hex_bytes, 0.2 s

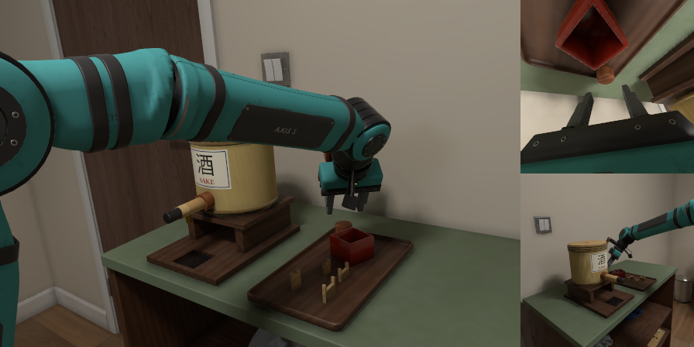R 145 327 851, -2 82 57, -100 0 -3, 52. Camera 412, -2 27 96, 100 9 0

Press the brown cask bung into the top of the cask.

815801850800800800868
